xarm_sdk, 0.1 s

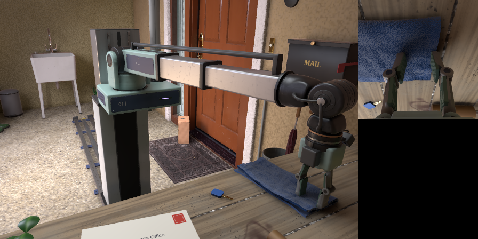R 922 153 926, 0 0 -100, 100 8 0, 40. Base. Camera 1232 -344 1291, -84 43 -34, 45 89 0
arm.set_servo_cartesian([921.8, 153.4, 926.0, -179.9, 0.1, 94.9])
arm.set_gripper_position(352)
base.move(0.0, 0.0, 0.0)

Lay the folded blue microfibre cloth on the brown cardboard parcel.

arm.set_servo_cartesian([921.7, 153.2, 917.9, -179.9, 0.1, 94.9])
